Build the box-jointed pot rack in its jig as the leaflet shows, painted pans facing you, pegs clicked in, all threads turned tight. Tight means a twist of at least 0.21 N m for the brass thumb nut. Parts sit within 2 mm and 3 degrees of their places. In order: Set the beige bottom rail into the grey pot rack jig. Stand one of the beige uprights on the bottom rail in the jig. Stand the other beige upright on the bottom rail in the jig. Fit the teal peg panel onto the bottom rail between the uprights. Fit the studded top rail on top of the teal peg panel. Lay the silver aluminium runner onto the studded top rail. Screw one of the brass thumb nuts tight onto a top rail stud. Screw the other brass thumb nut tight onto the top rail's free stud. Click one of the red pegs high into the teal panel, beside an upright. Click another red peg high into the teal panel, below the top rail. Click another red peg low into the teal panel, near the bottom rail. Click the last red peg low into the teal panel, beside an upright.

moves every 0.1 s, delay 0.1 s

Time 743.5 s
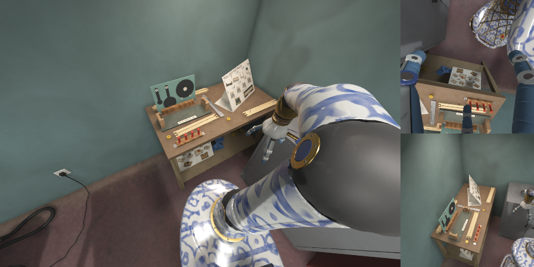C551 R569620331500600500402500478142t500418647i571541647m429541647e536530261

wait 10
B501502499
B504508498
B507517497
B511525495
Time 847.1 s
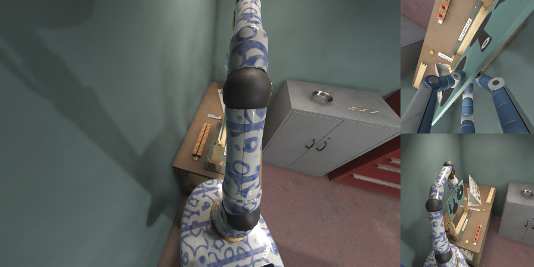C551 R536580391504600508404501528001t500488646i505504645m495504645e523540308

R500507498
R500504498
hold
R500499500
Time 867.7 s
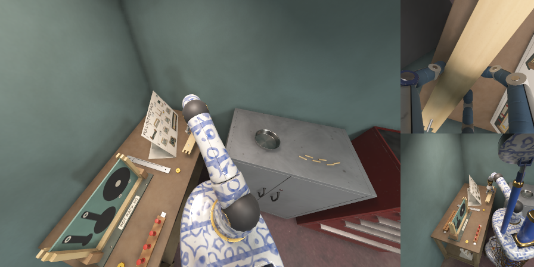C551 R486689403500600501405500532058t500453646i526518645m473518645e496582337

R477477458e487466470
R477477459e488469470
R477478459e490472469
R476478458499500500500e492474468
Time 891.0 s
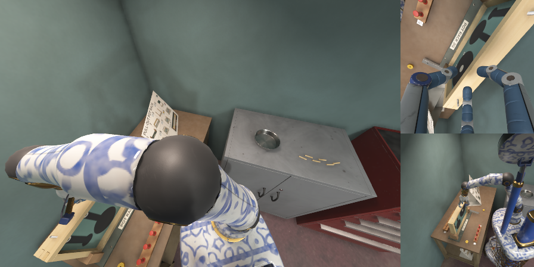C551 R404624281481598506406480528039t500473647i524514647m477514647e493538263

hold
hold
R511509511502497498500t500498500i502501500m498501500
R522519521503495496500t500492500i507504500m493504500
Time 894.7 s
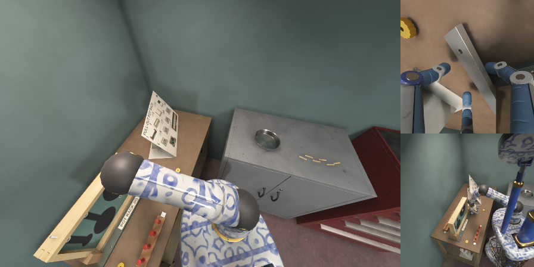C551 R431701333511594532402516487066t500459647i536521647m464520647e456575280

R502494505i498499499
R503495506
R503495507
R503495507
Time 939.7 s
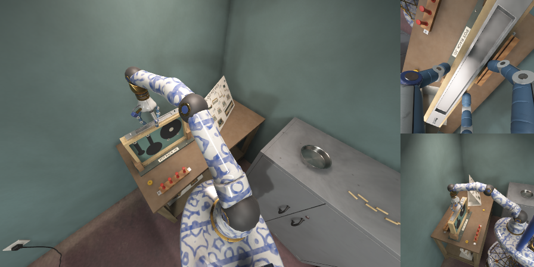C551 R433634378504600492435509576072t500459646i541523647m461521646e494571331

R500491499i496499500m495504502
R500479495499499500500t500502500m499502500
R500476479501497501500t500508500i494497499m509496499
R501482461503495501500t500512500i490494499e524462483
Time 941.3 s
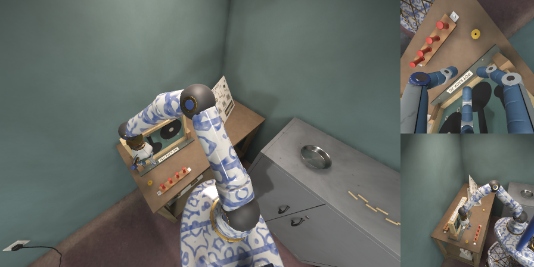C551 R430666330501600499419502558038t500473646i523514646m477513646e497558321

R489547479500495501500
R489546480501495501500
R491539482501496501500
R493530486500497501500e483519500
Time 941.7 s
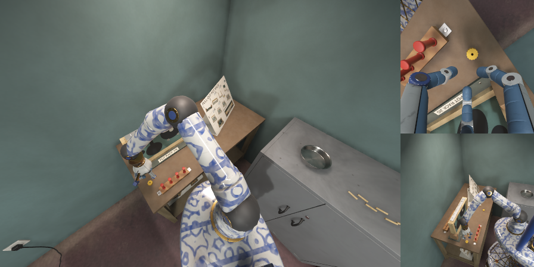C551 R425687320501600499414501551038t500473646i523514646m477513646e484568322

R496517493e492512502
hold
hold
R501499500
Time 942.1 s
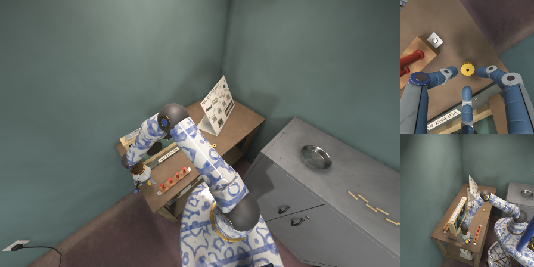C551 R423696316500600499413500549038t500473646i523514646m477513646e480573322

R500502500
R500510499
R499519499
R499520500500500501500
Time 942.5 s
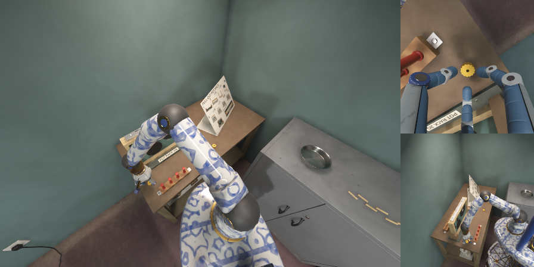C551 R423698316500600499413500549038t500473646i523514646m477513646e479574322

R500515500
R501508500
hold
hold
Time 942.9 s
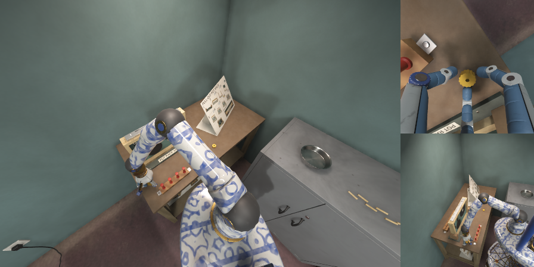C551 R423704316499600499413500549038t500473646i523514646m477513646e476578322

Rt500502500i499499500m502499500
Rt500504500i497498500m504498500
hold
Rt500504500i497498500m504498500
Rt500504500i497498500m504498500
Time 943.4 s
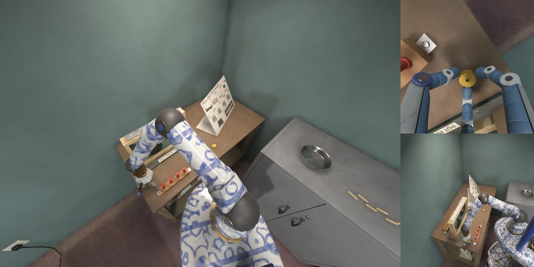C551 R423704316499600499413500549031t500476646i520512646m480512646e476578322

Rt500504500i497498500m504498500
Rt500504500i501500500m499500500
Rt500503499i495497498m505497498
Rt500508496i488493494m512493494
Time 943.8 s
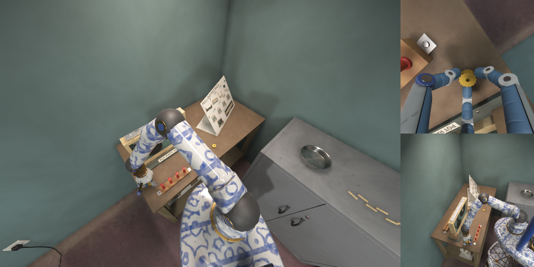C551 R423704316499600499413500549027t500479647i519511647m482511647e476578322

Rt500511494i483490491m517490491
R500498500i484491492
R500493500
R500487500m516492492
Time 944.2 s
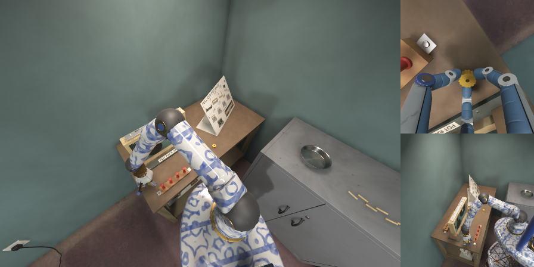C551 R423704316499600499413500549024t500481646i518510646m483509646e476578322

R500483500i486492493
R500483499
R500489499
hold
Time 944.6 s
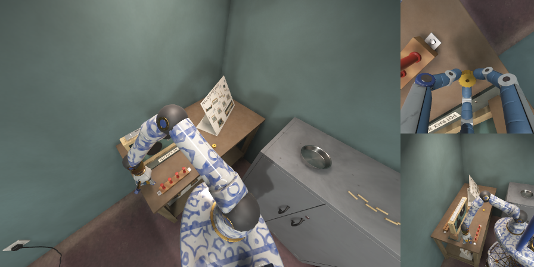C551 R423697316499600499413499549024t500481645i517510646m483509646e479574321

hold
hold
R501484504501490500500
R501467507501480500500
R502458509500474500500m517493492e525484509
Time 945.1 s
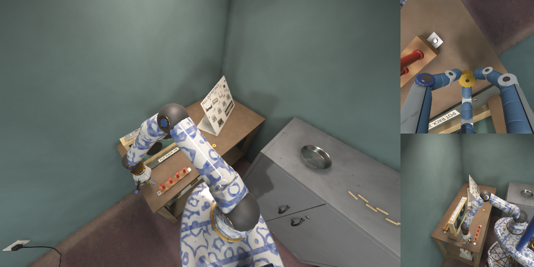C551 R423696316499600499412500547024t500481646i517510646m483509646e480572321

R502454510500470499500e527485509
R501451512500469499500
R501450512500469500500
R500450512500468500500
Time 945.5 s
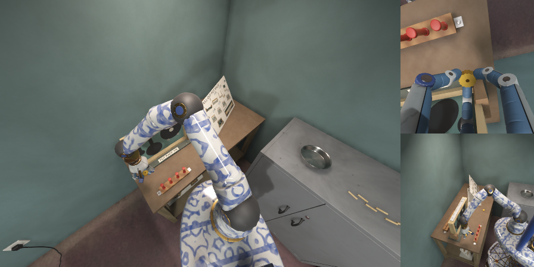C551 R424674321499600500400499502024t500481645i517510646m483510646e492564324

R499451513500468499500
R498451514500469499500e517495504
R498451515500469500500
R497453516500468500500
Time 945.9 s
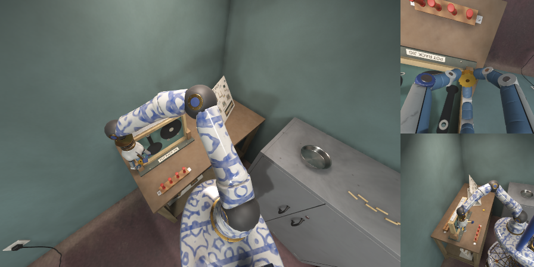C551 R423652327499600500411499455024t500481645i518510646m483510646e501559325

R494457517500468499500
R491463519500469499500
R489469522500469500500
R487476524500468500500
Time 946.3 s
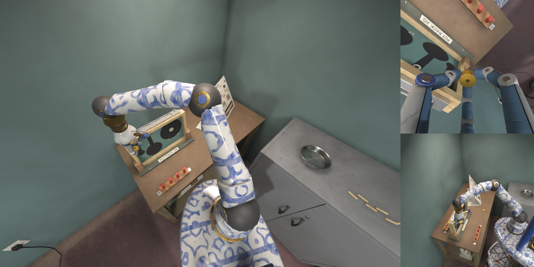C551 R421633335499600500442499418024t500481645i518510646m483510646e503560326

R485481525500468499500
R483486527501469499500
R482489527501470500500
R485492523501474500500
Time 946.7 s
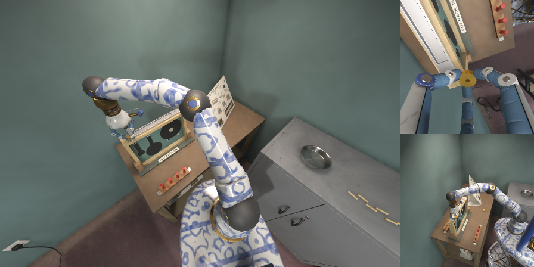C551 R414624346500600499487499401024t500481645i518510646m483510646e494567328

R488494518501479500500
R493497510501488500500
R497499504
hold
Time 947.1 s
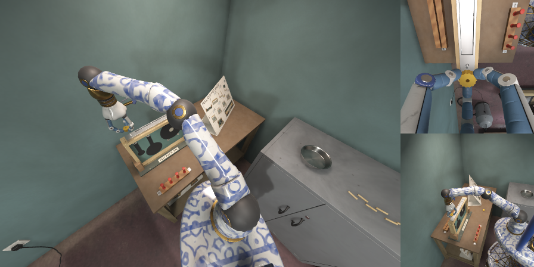C551 R409621354500600500518500402024t500481645i518510646m483510646e485573326

hold
hold
hold
R501508499e505504506
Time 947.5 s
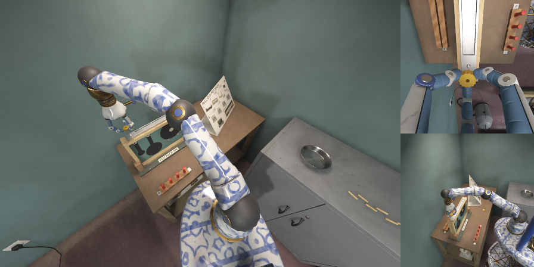C551 R409621354500600500518500402024t500481645i518510646m483510646e485573326

R501516498500500501500
R501515499
R501511499
R501509500
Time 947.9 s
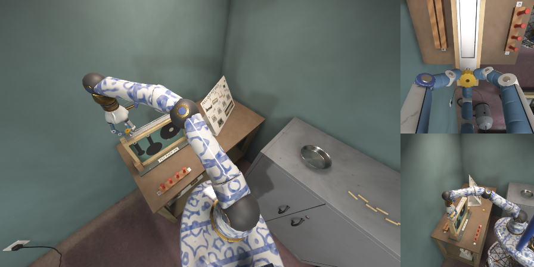C551 R409627353499600500519500402024t500481645i518510646m483510646e487574329

R501508501
R500505500
hold
hold
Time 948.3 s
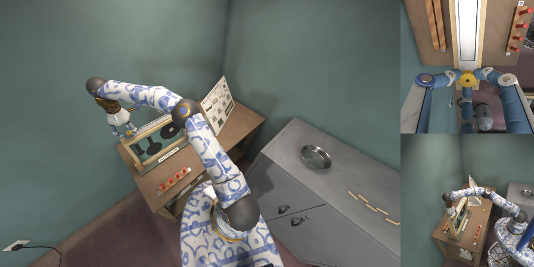C551 R409630354499600500518500402024t500481645i517510646m483510646e488575330

hold
R500501500
R500502500500503500500
R501502500499522500500
R501501499499541500500
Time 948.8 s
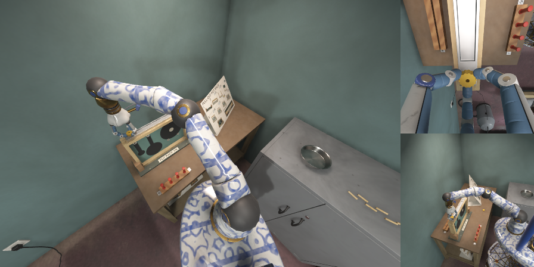C551 R409631354499600500512500401024t500481645i518510646m483510646e488575330

R501501500500549500500
R500501500500551500500e499496497
R500501500500551500500
R501501500500551500500t500510496i485494493m516492491
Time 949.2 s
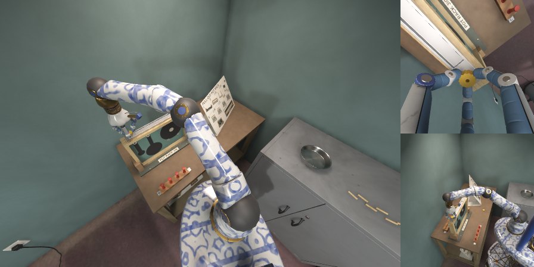C551 R409631354499600500441499419024t500480645i518510646m483510646e488573328

R501501499500551500500
R500501499499551500500e498497496
R500501500499551500500
R500501500500551500500
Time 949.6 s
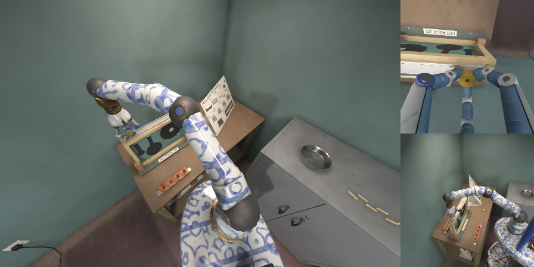C551 R410630353499600500403499475023t500480646i518510646m483510646e487570326

R500501499500551500500
R500501499500551500500e498496496
R500501499500551500500
R500501499499551500500
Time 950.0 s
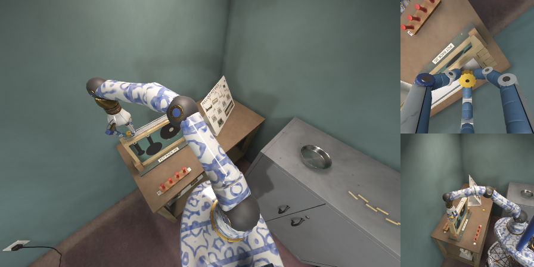C551 R410630353499600500414499550024t500480646i518510646m483510646e487568324

R499501500499551500500
R499501500500551500500
R500501499500551500500
R500501499500551500500e498497496
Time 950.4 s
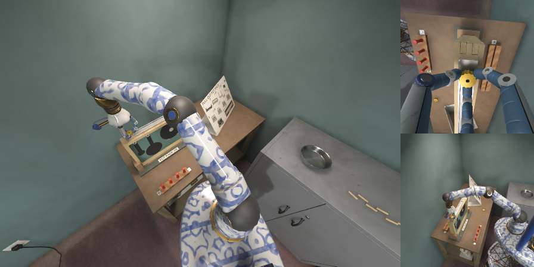C551 R410630353499600500484500599023t500481646i517510646m483510646e485566321

R499501500500551500500
R499501500500551500500
R499501499500551500500
R500501500500551500500
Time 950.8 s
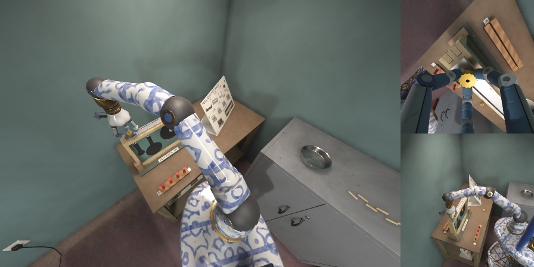C551 R409630353499600500558500581023t500481646i518511646m483510646e484564318

R500500500500551500500
R500501500500551500500e498498496
R500501500500551500500
R500501500500548500500
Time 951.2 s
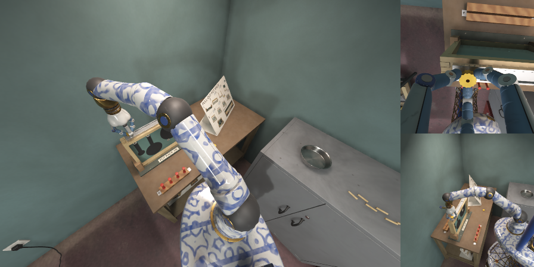C551 R409630353499600500597501526024t500481646i518511646m483510646e482563316

R499500500500530500500
R500500500
hold
hold
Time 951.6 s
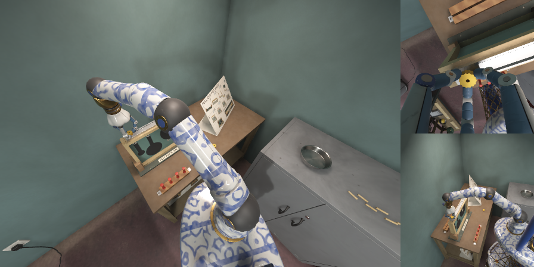C551 R409630353499600500598501480023t500481646i518511646m483510646e481563314

R500500500500502500500t500505498i492496497m508496496
R500500500500503500500t500501500i499500500m501500500
R500500500500502500500t500499500i501501500m499500500
R500500500500497500500t500498500i501501500m499501500
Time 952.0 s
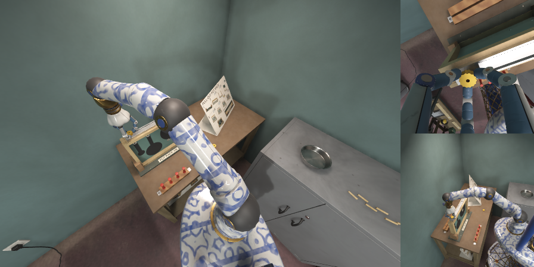C551 R409630353499600500598501478025t500480646i518511646m483511646e481562314

R501500500500478500500t500498500i501501500m499501500
R501499500500458500500t500497500i502501500m498501500
R501499500500449500500
R500500500500448500500t500497500m497501500e505503509
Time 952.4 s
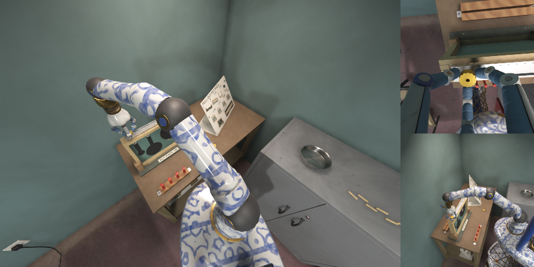C551 R409630353499600500599501510030t500478646i520512646m481512646e482563315

R500500500500448500500i501501500
R500500501500448500500t500498500i501501500m498501500
R500500500500448500500
R500500499500448500500i501500500
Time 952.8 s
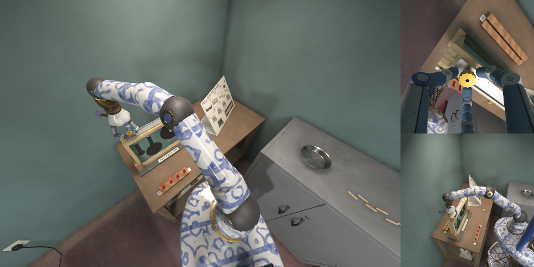C551 R409631354499600500553500585035t500474646i522513646m478513646e484564318

R501500500500448500500e504505508
R500500500500447500500
R500499500500447500500
R500499499500448500500
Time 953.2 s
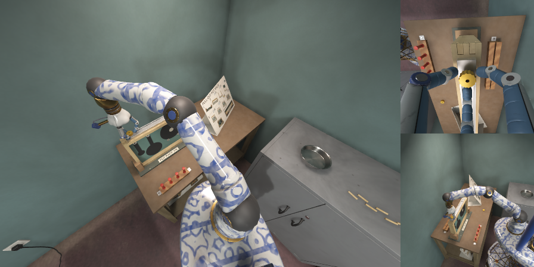C551 R409630353499600500476500597036t500474646i523513646m478513646e485566321

R500500500500448500500
R501500501500448500500e502507508
R500500500500448500500
R500500499500448500500
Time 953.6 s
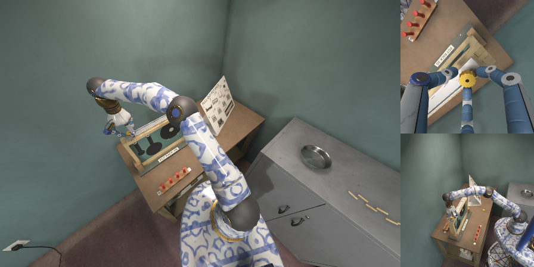C551 R410630353499600500413499550036t500474646i523513646m478513646e487568323

R500500499500448499500
R500500500501448499500e501507507
R500500500500448500500
R501500500500448500500
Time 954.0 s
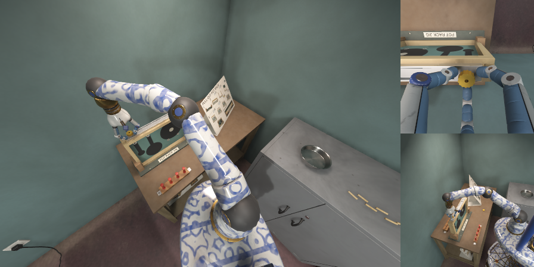C551 R410631353500600500404500472036t500474646i523513646m478513646e487571326

R500500500500448500500
R500499500500448500500
R500499500500448500500
R501500500500448500500e501508505
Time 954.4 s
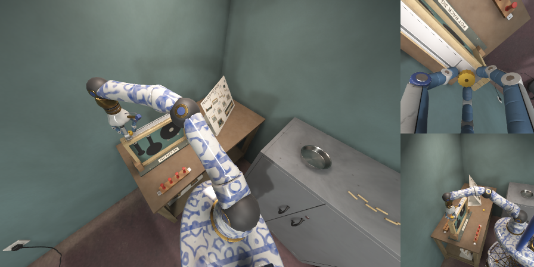C551 R410630353499600500453499412036t500474646i523513646m478513646e488573328

R500500500500447500500
R500500500500447500500
R500500499501448500500
R500500500501448500500t500501500i498499500m501499500e501506505
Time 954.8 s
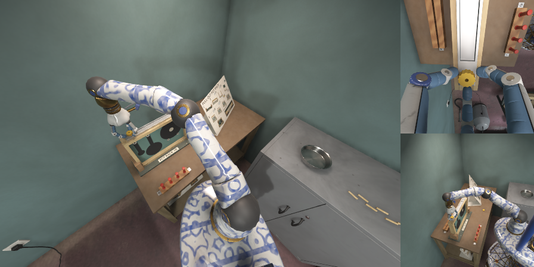C551 R410630353499600499522499402036t500474646i523513646m478513646e488575330

R500499500500448500500t500504500i496498500m503498500
R500500500500452500500
R500500500500470500500t500504500i496498500m503498500
R500499500500493500500t500504500i496498500m503498500
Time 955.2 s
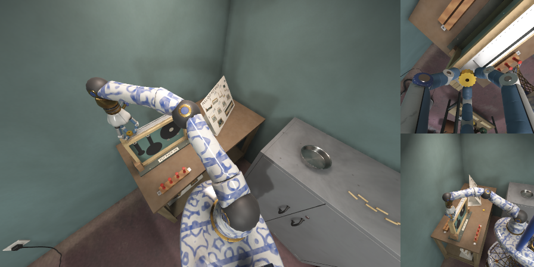C551 R410630353499600500584500446030t500477646i520511646m480512646e488578331

R500500500500521500500i496498500m503498500
R500501500500542500500t500499501i501500500m503498501e501498499
R500501499500551500500t500502499i496498498m503498499
R500500500500552500500t500508497i489495495m508495496
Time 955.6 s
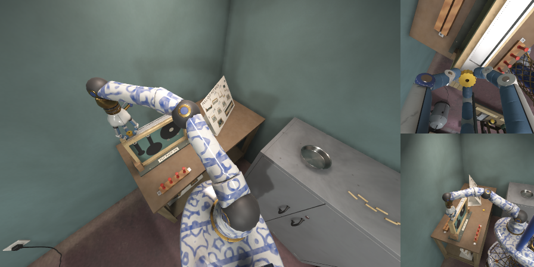C551 R409631353499600500561500421027t500478647i519510647m482511647e488577331

R501500500500552500500t500513494i483491491m513492492
R500499500500552500500t500513494i483491491m514491491e500496496
R500499500500552500500i483492492
R500499499500552500500
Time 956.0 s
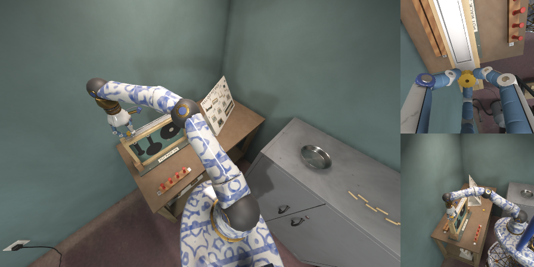C551 R410631353500600500496500400023t500480646i517509646m484510646e488575329

R501499500500552500500m513490493
R501499500500552501500e500495498
R500499500500552501500
R500499500500552500500
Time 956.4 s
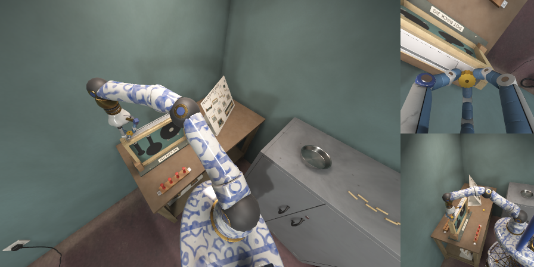C551 R410631353499600500425500434023t500480646i517510646m483510646e488572327

R500499499500552500500
R500499499500552500500
R501499500500552500500e499497497
R500499500500552500500
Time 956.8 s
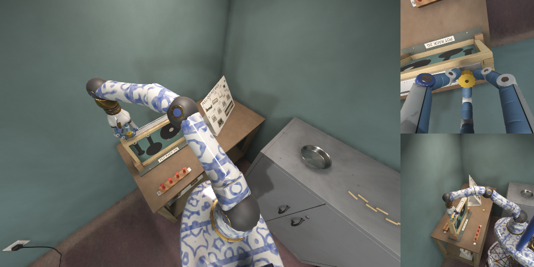C551 R409631353500600500401500517023t500480646i516510646m483510646e487569325

R500499500500553501500
R500499500500552501500
R501499500500552500500
R501499500500552500500
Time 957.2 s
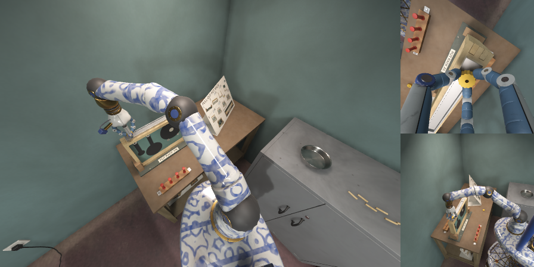C551 R409631353499600500444500583023t500480646i516510646m483510646e486567323

R500499500500552500500e498497495
R500499499500552500500
R500499500500552500500
R500499500500552500500
